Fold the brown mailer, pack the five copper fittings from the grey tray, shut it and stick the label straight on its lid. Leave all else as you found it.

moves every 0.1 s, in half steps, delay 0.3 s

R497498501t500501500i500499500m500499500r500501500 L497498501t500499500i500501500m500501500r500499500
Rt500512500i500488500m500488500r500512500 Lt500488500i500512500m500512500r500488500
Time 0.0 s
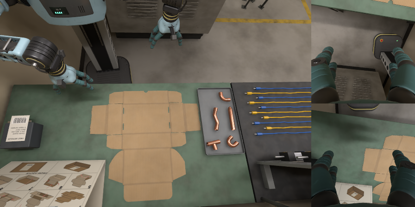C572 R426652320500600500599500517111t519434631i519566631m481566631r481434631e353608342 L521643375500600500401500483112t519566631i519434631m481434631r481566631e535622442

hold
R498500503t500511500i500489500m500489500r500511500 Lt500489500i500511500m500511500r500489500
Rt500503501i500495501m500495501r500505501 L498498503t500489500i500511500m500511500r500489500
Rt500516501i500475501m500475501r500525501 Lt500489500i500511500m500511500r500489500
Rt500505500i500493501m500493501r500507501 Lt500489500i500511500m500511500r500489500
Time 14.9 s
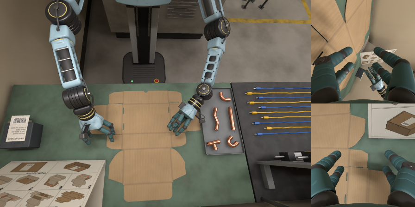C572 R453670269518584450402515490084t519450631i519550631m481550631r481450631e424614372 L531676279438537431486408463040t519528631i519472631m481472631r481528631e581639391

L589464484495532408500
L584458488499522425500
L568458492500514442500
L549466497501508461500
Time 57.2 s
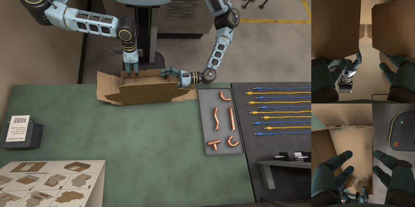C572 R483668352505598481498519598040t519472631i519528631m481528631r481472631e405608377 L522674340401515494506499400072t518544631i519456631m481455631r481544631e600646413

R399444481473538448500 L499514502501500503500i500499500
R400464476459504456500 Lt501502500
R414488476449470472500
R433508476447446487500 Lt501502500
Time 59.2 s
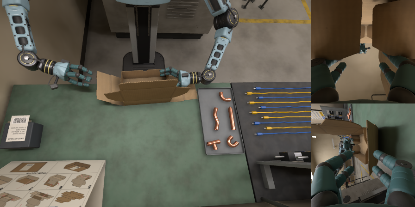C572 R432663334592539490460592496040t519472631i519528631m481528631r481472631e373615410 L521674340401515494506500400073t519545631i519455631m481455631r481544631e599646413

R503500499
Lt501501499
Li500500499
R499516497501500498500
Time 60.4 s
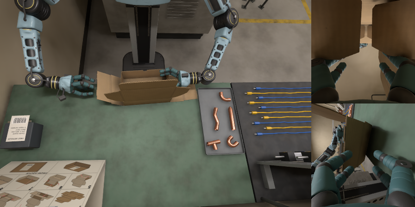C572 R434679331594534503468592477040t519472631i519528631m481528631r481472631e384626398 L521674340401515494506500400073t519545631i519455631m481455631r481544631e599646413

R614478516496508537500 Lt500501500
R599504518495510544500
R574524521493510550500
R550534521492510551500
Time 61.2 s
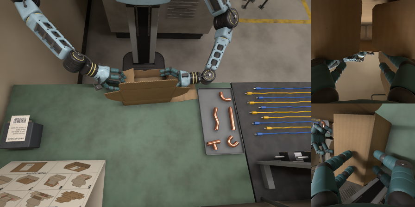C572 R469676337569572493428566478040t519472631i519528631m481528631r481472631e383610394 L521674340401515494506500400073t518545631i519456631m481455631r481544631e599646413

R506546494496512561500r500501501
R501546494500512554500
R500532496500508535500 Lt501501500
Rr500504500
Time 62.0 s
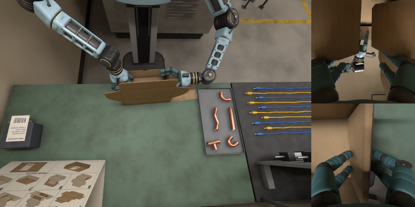C572 R472688337516597485402515487040t519472631i519528631m481528631r481469632e405597378 L521674340401515494506500400073t518544631i519456631m481455631r481544631e599646413

hold
hold
R497504498501500505500t500506500i500495500m500495500r500503499
R494506499500500512500r500501499 Li500501499
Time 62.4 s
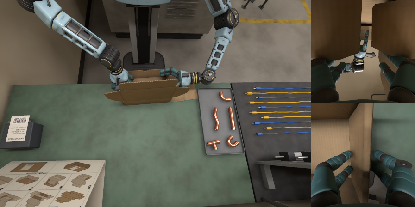C572 R472688337516597484402514487040t519472631i519528631m481528631r481470632e405597378 L521674340401515494506500400073t519544631i519455632m481455631r481544631e599646413

R492508498501502514500i500495500m500495500
R492508498500502516500t500499500i500495500m500495500
R490508497501502514500i500495500m500495500
R492508498501502514500i500495500m500495500
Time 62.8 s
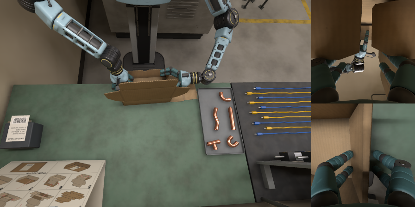C572 R471689337513598485401511487034t519475632i519525631m481525631r481471631e406597377 L521674340401515494506500400073t519544631i519455632m481455631r481544631e599646413

Ri500495500m500495500e510510495
Ri500495500m500495500r500500501
Ri500495500m500495500e496516500
Ri500495500m500495500 Lt501502500i500499500
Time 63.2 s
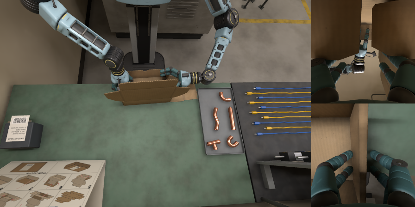C572 R469690336504599485401502489031t519473632i519520631m481520631r481471631e410596376 L521674340401515494506500400072t519544631i519456631m481455631r481544631e599646413

Ri500495500m500495500r500501500
Ri500495500m500495500
Ri500495500m500495500 Li500499501
Rt500507498i500492497m500492497r500510498
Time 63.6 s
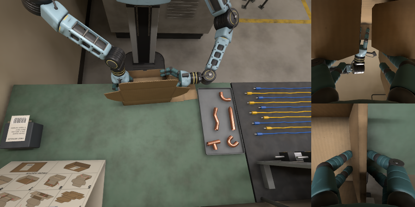C572 R469690336502599485401500489026t519472632i519515631m481514631r481469632e410598375 L521674340401515494506500400072t519544631i519456631m481455631r481544631e599646413

Rt500521493i500474485m500475485r500531489 Li500499501
Rt500532485i500461470m500461470r500546476 Lt500501500i500499500
R500502500t500534483i500458464m500458464r500548471
Rt500528486r500541475
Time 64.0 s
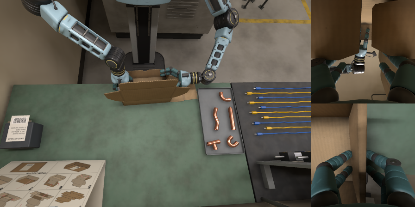C572 R469690336502599485401500489022t519472632i519511632m481511631r481470632e409598376 L521674340401515494506500400073t519545631i519455631m481455631r481544631e599646413

Rt500524488i500463467m500463467r500535478
Rt500518492i500470477m500470477r500527485
Rt500506498i500489494m500489494r500510496 Li500501500
Rt500499500i500501500m500501500r500499500 Lt501500500
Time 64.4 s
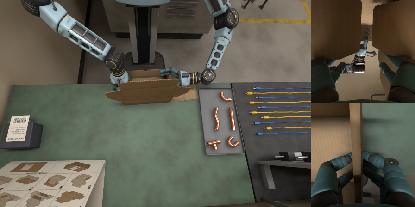C572 R468691336502599485401500489002t519485627i519503628m481503628r481485628e409598376 L521674340401515494506500400075t518545631i519454631m481455631r481544631e599646413

Rt500497500i500503500m500503500r500497500
Rt500495500i500504500m500504500r500495500
Rt500482502i500526501m500526501r500482502
Rt500484503i500531501m500531501r500484503
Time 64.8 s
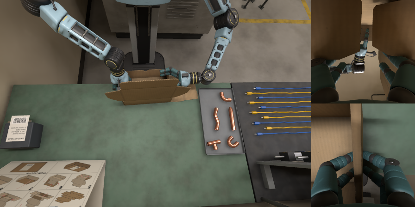C572 R468691336502599485401500489006t519484628i519506629m481506629r481483628e409598376 L521674340401515494506500400074t518545631i519455631m481455631r481544631e599646413

Rt500490502i500525501m500525501r500489502 L501514503
Rt500498501i500510500m500510500
Rt500500501i500501501m500501501
hold
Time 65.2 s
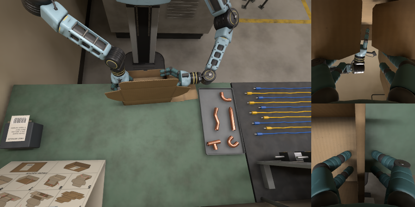C572 R469690336502599485401500489044t519468630i519529630m481529630r481469630e409598376 L521674340401515494506500400073t519544631i519456631m481455631r481544631e599646413

hold
R500498500i500499500
R500482500 Li500500499
R501466498502500501500 Lt500501499
R503454499
R503452499504500500500 Li500499500
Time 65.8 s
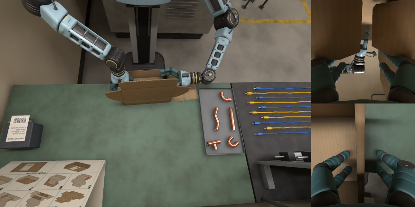C572 R469690336502599485401500489050t519467631i519534631m481533631r481468631e409598376 L521674340401515494506500400073t519545631i519456631m481455631r481544631e599646413

R503452499506500501500 Lt501501500i500498500
R501452498509500501500
R502450497511500502500
R504452498513500501500 Li500498500
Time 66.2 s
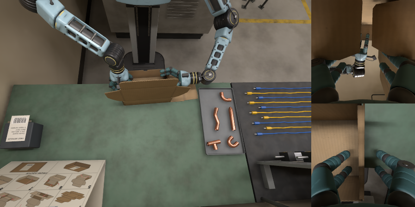C572 R469683336502599486401500489049t519467631i519533631m481533631r481468631e408595377 L521674340401515494506500400071t518544631i519457631m481455631r481544631e599646413

R517466499512500503500
R532482501512500503500 Li500498501
R544496501511500502500
R546506502509502501500
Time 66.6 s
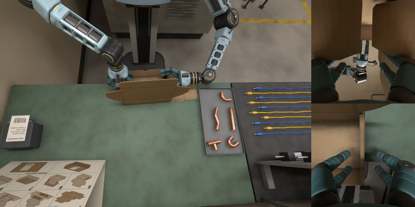C572 R469674336501600492401500489049t519467631i519533631m481533631r481468631e408592377 L521674340401515494506500400072t519544631i519456631m481455631r481544631e599646413

R532518501 Lt500502500
R515524502503500499500 L499512502
R503514499 L499502502
R500498500 L497488501
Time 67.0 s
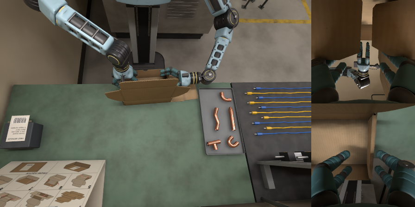C572 R476672336500600499401500489049t519467631i519533631m481533631r481468631e414593375 L521674340401515495506500400073t519544631i519455631m481455631r481544631e599646413

R507488504 L497476501t501501501
R514484511 L506466501i500501500
R526488518 L549464509499496502500t500499500
R534496525e526490495 L596470516498492499500
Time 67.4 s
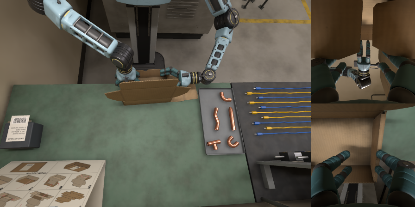C572 R478675336500600500401500489049t519467631i519533631m481533631r481468631e416594374 L521674340401515495506500400075t518545631i519454632m481455631r481544631e600646413

R535514524e533500492 L628488529499494486500
R531528519e529512492 L631508538494500471500
R520542510e525526490 L608518542472512462500
R509548505e520528491 L580522542447524463500
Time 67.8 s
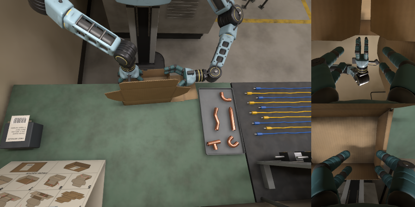C572 R482673339500600500401500489049t519467631i519533631m481533631r481468631e418593373 L529668341401515492508500400074t519545631i519455632m481455631r481544631e605642417

R501552503 L557520542431534467500
R501552503 L545518541424538470500
R501552503 L541516541423538472500
R501550503 L539516540422538474500
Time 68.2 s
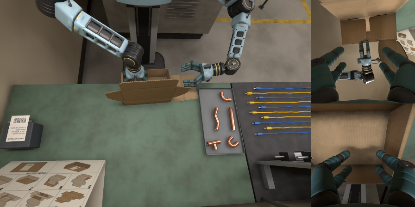C572 R487679341500600500401500489049t519467631i519533631m481533631r481468631e423595372 L550671347406532492503483401074t519545631i519455632m481455631r481544631e613633425

R498544503 L539516540422538474500
R498536503 L540516538422540474500
R499524502 L539514540422540474500
R499518502 L539514540422540474500
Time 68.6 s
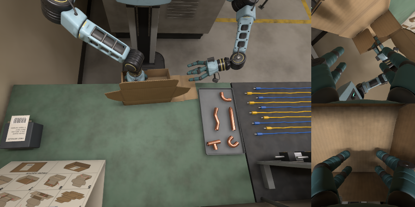C572 R487689341500600501401500489049t519467631i519533631m481533631r481468631e425601371 L558674354411545494475442423074t519545631i519455632m481455631r481544631e617628431

R499514502 L539514540422538474500
R497518501 L538516537428536475500
Rt500499500 L527512526451526484500
L512506512476514493500
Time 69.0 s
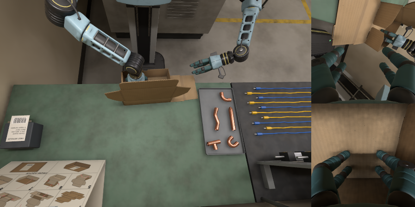C572 R487694341500600500401500489049t519468631i519533631m481533631r481468631e426603371 L566677361418556490450420467074t519545631i519455632m481455631r481544631e620619438

hold
Rm500499501r500499501
hold
Rt500498501i500499501m500498501 Lt500494500i500505499m500507500r500494500
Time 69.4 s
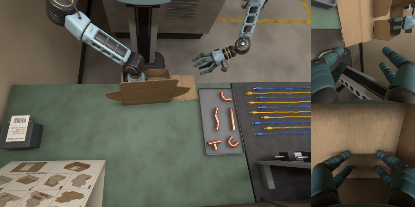C572 R487694341500600500401500489049t519468631i519534631m481534631r481467630e426604371 L571680366422560484439421504074t519545631i519455632m481455631r481544631e621610441

Lt500488500i500511499m500513500r500488500
Lt500488500i500511500
Lt500488500i500512500m500512500r500488500
Lt500496499i500507499m500507499r500494499
Lt500485496i500524494m500524494r500477494
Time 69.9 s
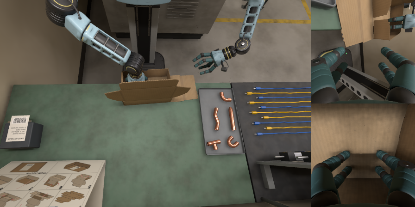C572 R487694341500600500401500489049t519467631i519533631m481533631r481467631e426604371 L571680366422560484438421505065t519540631i519459631m481460631r481540631e621610441

Lt500496499i500506499m500506499r500494499
Ri500499500r500499501 Lt500484496i500522494m500521494r500478493
L498504499t500505503i500493503m500491503r500508503
L498532499t500506502
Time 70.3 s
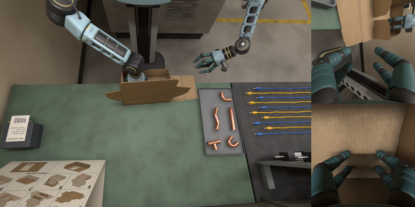C572 R487694341500600500401500489049t519467631i519533631m481533631r481467631e426604371 L571680366422560484438421505040t519528630i519472630m481474630r481527630e621610441

L497562498r500513504
L496584500i500493501r500507501
L487584499
L454556495
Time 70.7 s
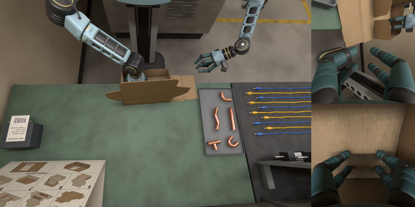C572 R487694341500600500401500489049t519467631i519533631m481533631r481467631e426604371 L571681366422560484438421505029t519524631i519479630m481479630r481521630e621611441

Rt500498500 L424518491
L432480492
Rt500497500m500498500 L461456490499500502500
L486440484499500506500
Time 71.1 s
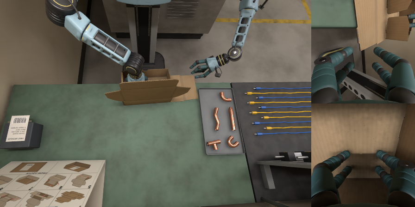C572 R487694341500600500401500489049t519467631i519533631m481533631r481467631e426604371 L568695366421560484439421505040t519528631i519472631m481472631r481528631e619623439

L492430474498502511500
Ri500499501 L486420458499502513500
Rt500499501 L476412443498502515500i500501500
L458408435499502518500e489526465
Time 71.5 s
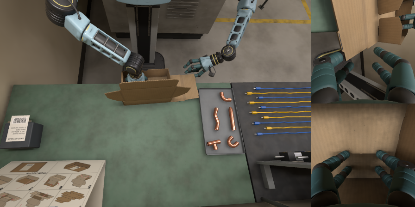C572 R487694341500600500401500489050t519466631i519533631m481533631r481467631e426604371 L560689364421559484440420505040t519528631i519472631m481472631r481528631e619622439

L440408433497502520500
L420414439497502520500i500503500
L401426451497502520500
Rt501500500 L385444463499502518500i500504500
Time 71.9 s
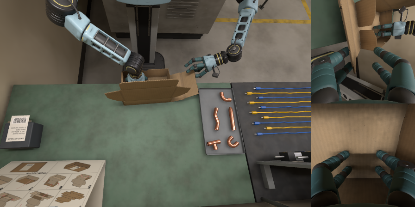C572 R487694341500600500401500489051t519466631i519533631m481533631r481467631e426604371 L556674355416552484447415506042t519528631i519470631m481472631r481528631e619624435

Rm500497501 L387462473497502517500
L460482489499500506500
L544502505500498496500
Rt500501500i500498500 L598524520501498487500i500499500
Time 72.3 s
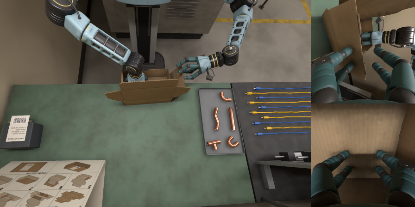C572 R487694341500600500401500489051t519466631i519533631m481533631r481467631e426603371 L539660346410541486457410508040t519528631i519472631m481472631r481528631e614631425

Rr500499500 L610542532500498484500
Rm500497500 L608548542502498485500
Rt499501500 L604538549502498485500
L597496540
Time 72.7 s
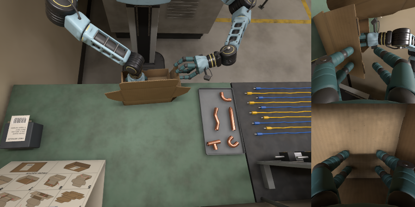C572 R487694341500600500401500489051t519466631i519533631m481533631r481467631e426604371 L541659346410542485457410508038t519528631i519473631m481472631r481528631e614631426

Rt499502500 L586454524
L557450511
L526472504501502498500
hold
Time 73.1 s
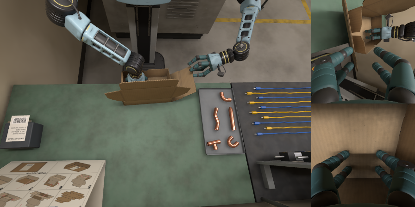C572 R487694341500600500401500489051t519466631i519533631m481533631r481467631e426604371 L560665353414549484449414507039t519528631i519472631m481472631r481528631e619621435

Rt500502500
hold
Rr500498501 L502506497499500502500
L514540485497502510500
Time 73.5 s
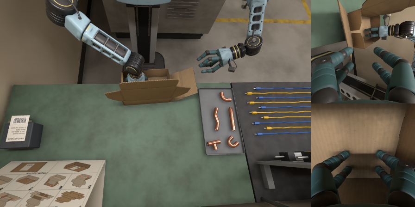C572 R487694341500600500401500489050t518466631i519533631m481533631r481467631e426604371 L567659355415550484449415507039t519528631i519472631m481472631r481528631e621615438

Rt500503500 L527580472491502518500
L536608464490504524500e465600453
L532616463489504526500
L497602466490502520500
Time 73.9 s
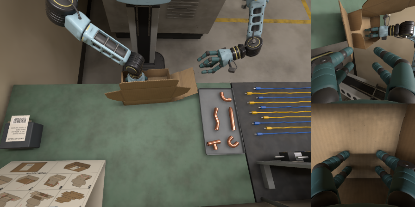C572 R487694341500600500401500489050t518466631i519533631m481533631r481467631e426604371 L568661354414548484450414508039t519528631i519472631m481472631r481528631e620617437

L457578471492502514500
Rm500496500 L422534478497500501500
L402492485500498488500
L397456489502494478500i500499500
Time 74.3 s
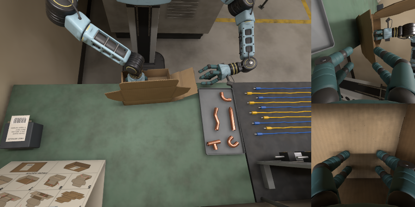C572 R487694341500600500401500489050t518467631i519533631m481534631r481467631e426604371 L573679348407533484465408515039t519528631i519472631m481472631r481528631e613636427

L399432490502492473500
L392432488503492472500
L387450490503492472500
Rm500496500 L389480493503492464500
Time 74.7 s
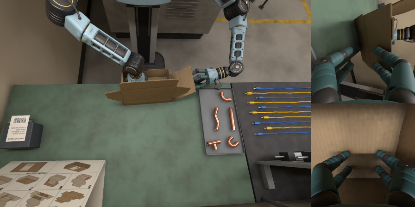C572 R487694341500600500401500489050t518467631i519533631m481533631r481467631e426604371 L557681344408536483461409515039t519528631i519472631m481472631r481528631e611638426

L402506499504490458500
L428524503504490451500
Ri500497500 L449532507505488449500
L466530505506488445500r500503501
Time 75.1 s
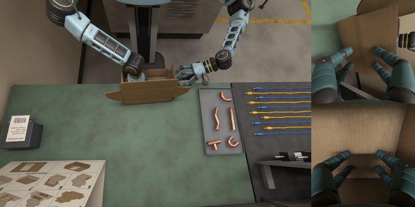C572 R487694341500600500401500489050t518467631i519533631m481533631r481467631e426604371 L538673343418554480444418511040t519528631i519472631m481472631r481527631e612633423

L477528500504488444500
L483530497505488442500
Rm500495500 L487538494507488443500
L490546494509488442500
